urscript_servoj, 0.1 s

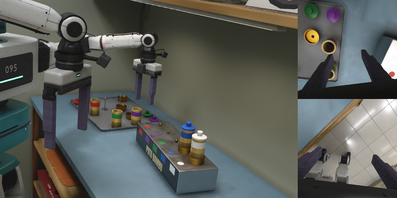R joints 149 19 -135 98 -36 74 -133, 424 -121 261, 0 0 -100, 0 -100 0, 128. L joints 88 96 -77 87 90 -101 58, 325 618 143, 0 0 -100, 92 -39 0, 70. Torso joints 375. Base. Camera 911 -870 637, -34 89 -29, 92 38 9
servoj([2.5974, 0.3288, -2.3590, 1.7051, -0.6229, 1.2871, -2.3183]) # right
rq_move(0) # right
servoj([1.5412, 1.6746, -1.3487, 1.5152, 1.5632, -1.7632, 1.0136]) # left
rq_move(115) # left
set_torso([0.375])
set_base([0.000, 0.000, 0.0000])

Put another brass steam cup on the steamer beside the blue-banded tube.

servoj([2.6020, 0.3286, -2.3561, 1.6993, -0.6198, 1.2968, -2.3200]) # right
servoj([1.5642, 1.7608, -1.3981, 1.4633, 1.5543, -1.7357, 0.9095]) # left
set_torso([0.372])
set_base([0.000, 0.000, 0.0001])
